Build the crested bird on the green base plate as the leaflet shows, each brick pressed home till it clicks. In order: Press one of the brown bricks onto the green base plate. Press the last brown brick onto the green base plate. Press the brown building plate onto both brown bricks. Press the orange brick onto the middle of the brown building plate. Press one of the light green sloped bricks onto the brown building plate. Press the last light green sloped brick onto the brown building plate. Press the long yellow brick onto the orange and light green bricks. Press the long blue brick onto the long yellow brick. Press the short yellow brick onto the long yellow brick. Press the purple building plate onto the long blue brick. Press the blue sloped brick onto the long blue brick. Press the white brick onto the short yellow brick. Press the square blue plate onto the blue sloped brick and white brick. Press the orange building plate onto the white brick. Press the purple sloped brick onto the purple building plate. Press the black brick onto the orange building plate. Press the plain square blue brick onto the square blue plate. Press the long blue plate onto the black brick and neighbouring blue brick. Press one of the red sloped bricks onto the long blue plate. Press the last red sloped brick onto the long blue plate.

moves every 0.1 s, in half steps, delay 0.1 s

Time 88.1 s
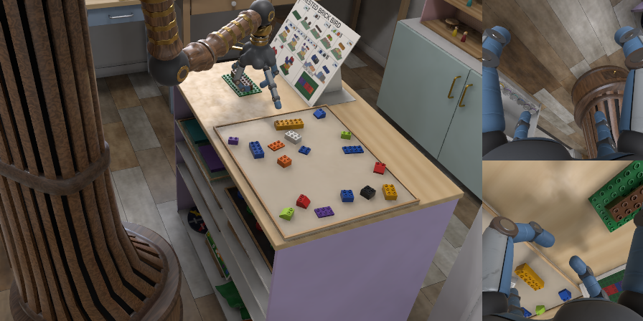C539 R524733640499600501586500552040t500470662i644500660m500530663r354500657e459670557 L330787697500600500586500551196t500610679i610500679m500390679r390500679e378663622

R529502381498492501500
R530502383497492499500
R532502382499492498500
R530502383500492500500e502498422
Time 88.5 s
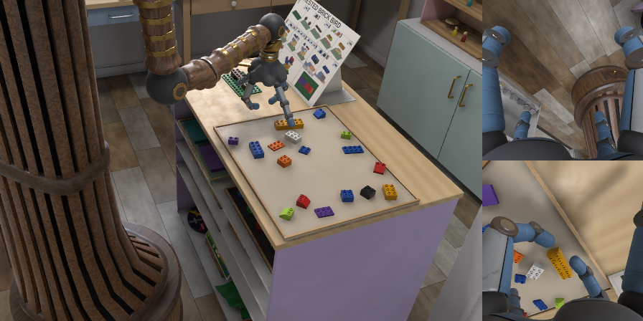C539 R531734614499600501582500557040t500470662i644500660m500530663r354500657e460672538 L330787697500600500586500551196t500610679i610500679m500390679r390500679e378663622

R530504383498492501500e503496426
R531504385498494501500
R530504387500494500500
R525504396499494498500
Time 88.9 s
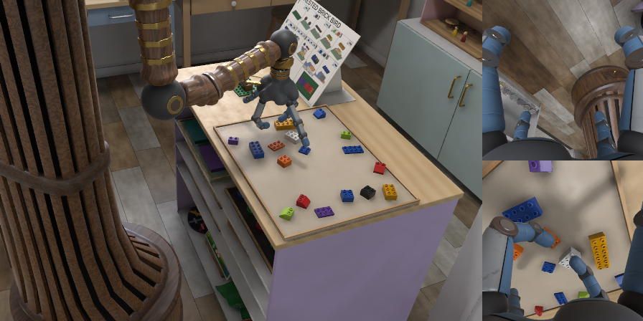C539 R538734588499600500579500562040t500470662i644500660m500530663r354500657e460671520 L330787697500600500586500551196t500610679i610500679m500390679r390500679e378663622

R522506409
R519508425498498501500
R515510442
R509512458
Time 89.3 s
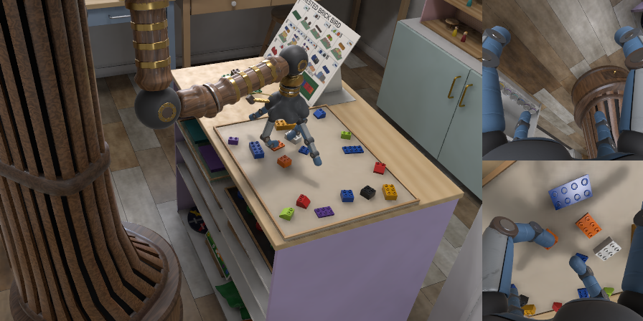C539 R544736566499600500576501565040t500470662i644500660m500530663r354500657e458669508 L330787697500600500586500551196t500610679i610500679m500390679r390500679e378663622

R505512472499500498500
R502510486
R499508494
hold
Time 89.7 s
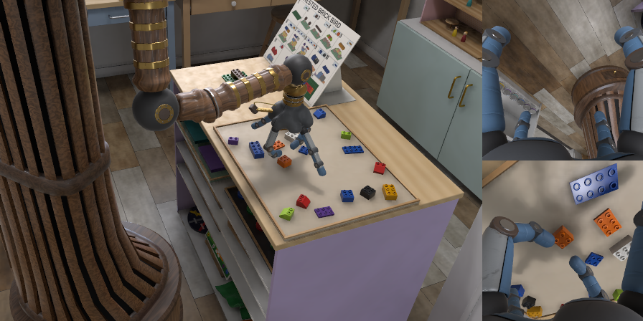C539 R546739561500600500576500565040t500470662i644500660m500530663r354500657e457668506 L330787697500600500586500551196t500610679i610500679m500390679r390500679e378663622

hold
hold
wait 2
R496498502
hold
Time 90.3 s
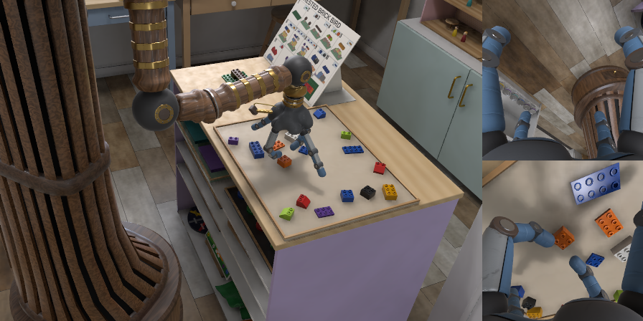C539 R546739561500600500576500565040t500470662i644500660m500530663r354500657e457668506 L330787697500600500586500551196t500610679i610500679m500390679r390500679e378663622

hold
hold
R499512498
R499526498
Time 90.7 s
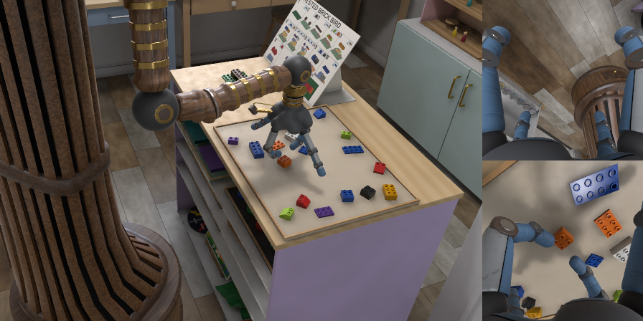C539 R545740561500600500576500565040t500470662i644500660m500530663r354500657e457668506 L330787697500600500586500551196t500610679i610500679m500390679r390500679e378663622

R499530498
R499530498i502500498
R499522498t500502499i501500499m500497498r502500502e503498497
R499512498t500501500i502500498m500499500r500500501
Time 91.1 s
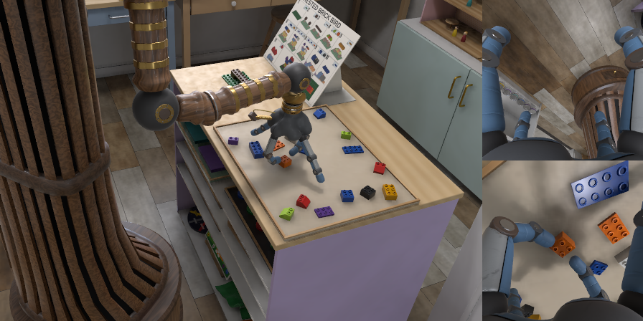C539 R545746561500600500576501565040t500470662i644500660m500530663r354500657e457669507 L330787697500600500586500551196t500610679i610500679m500390679r390500679e378663622

Rt500502499i502500498m500496498r502500502
R497500499t500505497i499500501m500492496r505500504
Rt500500501i505500496m500501501r500500499
Rt500498502i505500496r496500496
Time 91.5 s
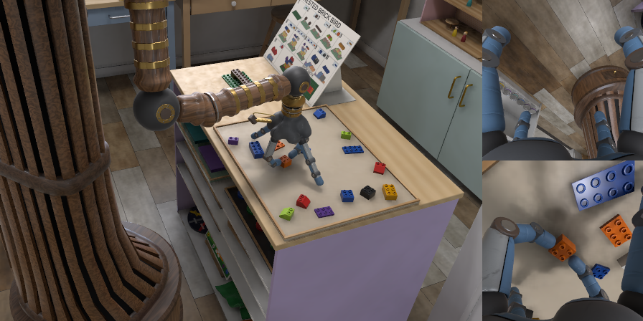C539 R546748561500600500576500565033t500473661i642500661m500526660r357500660e458668506 L330787697500600500586500551196t500610679i610500679m500390679r390500679e378663622

Ri504500496r497500497
R499498498t500504501m500496501r494500495
Rt500511500m500489500
Rt500509500m500492500
